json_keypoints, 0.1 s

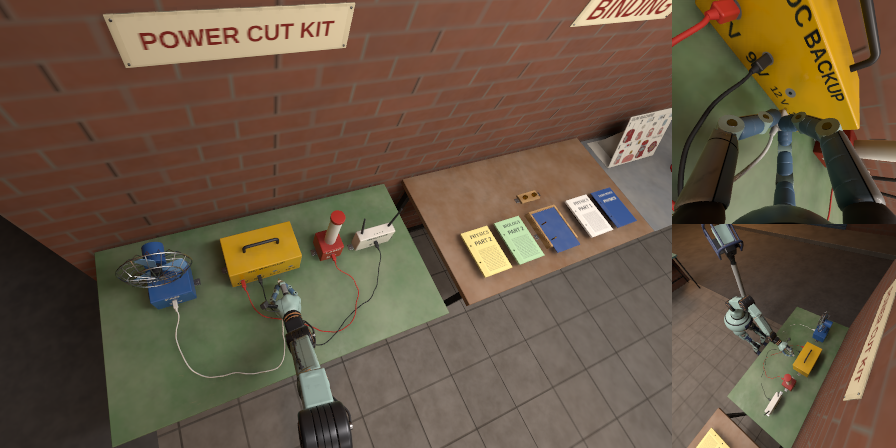R 707 -164 70, 86 -12 -49, 11 -91 41, 2, tips 0 -12 145, 1 1 140, -11 8 146. Base. Camera 380 4 1256, 35 -34 -87, -45 -88 17
{"arm": {"points": [603.5, -149.0, 128.9, 705.9, -153.4, 65.6, 708.3, -173.6, 74.7], "thumb": [0.0, -12.5, 145.4], "index": [0.9, 0.9, 139.6], "middle": [-11.2, 7.9, 145.6]}, "base": [0.0, 0.0, 0.000]}

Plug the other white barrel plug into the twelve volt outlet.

{"arm": {"points": [618.2, -153.6, 119.8, 719.9, -146.8, 53.9, 725.1, -179.3, 68.4], "thumb": [0.0, 11.2, 130.7], "index": [-13.7, -7.8, 127.6], "middle": [15.3, -14.6, 121.6]}}
